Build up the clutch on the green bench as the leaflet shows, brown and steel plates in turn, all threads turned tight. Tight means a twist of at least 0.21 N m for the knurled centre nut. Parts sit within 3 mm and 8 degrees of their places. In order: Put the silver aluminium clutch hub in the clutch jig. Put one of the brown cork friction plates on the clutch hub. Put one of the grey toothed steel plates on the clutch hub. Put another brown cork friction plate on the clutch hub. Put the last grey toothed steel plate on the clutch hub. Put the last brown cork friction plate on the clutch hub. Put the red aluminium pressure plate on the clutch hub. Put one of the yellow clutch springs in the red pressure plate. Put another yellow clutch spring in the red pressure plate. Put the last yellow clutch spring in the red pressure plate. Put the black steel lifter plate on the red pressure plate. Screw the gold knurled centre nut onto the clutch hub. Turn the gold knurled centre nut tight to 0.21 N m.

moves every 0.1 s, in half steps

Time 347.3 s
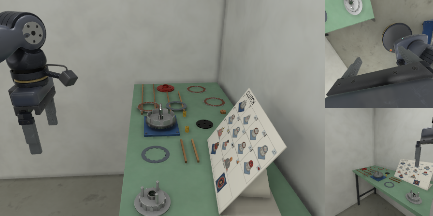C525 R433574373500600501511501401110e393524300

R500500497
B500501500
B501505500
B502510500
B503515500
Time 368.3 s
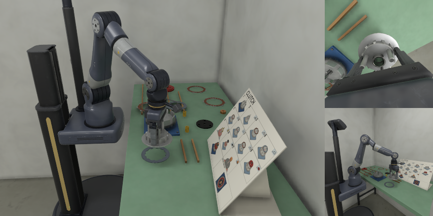C525 R494630463500600499476499403088e443533516

R506472603501510499500
R504472605501510501500
R504472602501508501500
R506474603500508500500
R506478606500510500500
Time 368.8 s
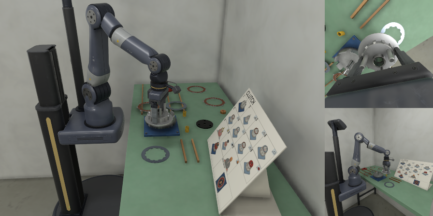C525 R495624489500600499469499405088e433527532

R504484605500510500500
R506486606500510500500
R506490603501508501500
R506494600503508500500
R505496589501508499500
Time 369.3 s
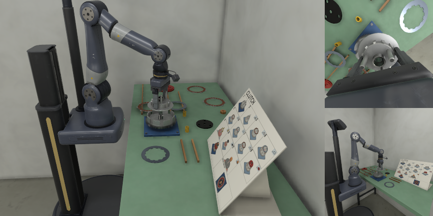C525 R496622520500600500459500409088e425525541

R504498572500506500500
R505500551501504501500
R503504532
R502508515500502500500
R502510504
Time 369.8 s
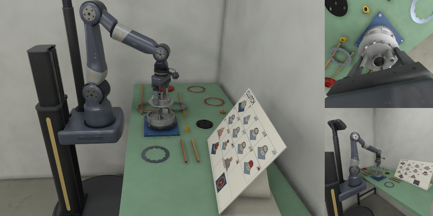C525 R497624531500600499456499410088e424525542

R500506500
hold
hold
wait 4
R500498497
hold
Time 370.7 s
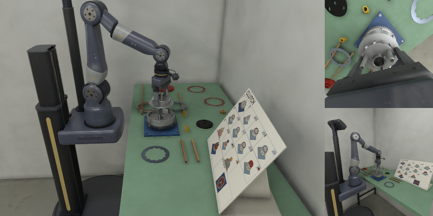C525 R497625530500600499456499410088e425525542

hold
R499496499
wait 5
R499504499501500499500
R497514500
R497526500
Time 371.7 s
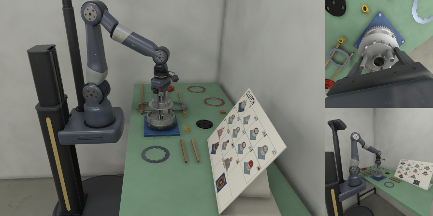C525 R496627530500600500456500410088e425525542

R500532500
R500532500
R499530499
R500530500
R500530500
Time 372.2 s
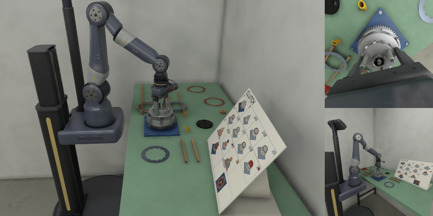C525 R496637530500600500456500410088e431526541

R500522500
R500516500
R500506500
R500500500
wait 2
R500500500
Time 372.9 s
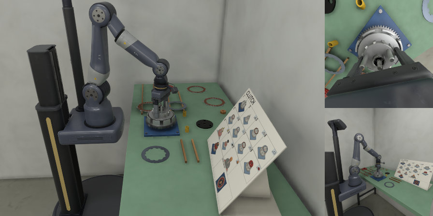C525 R496640530500600500456500410088e434526541

R500504500
R500506500
R500506500
R500508500
R500508500
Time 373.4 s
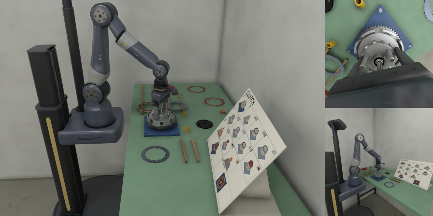C525 R496642530500600500456500410088e436527540

R500508500
R500508500
R500508500
R500506500
R500504500
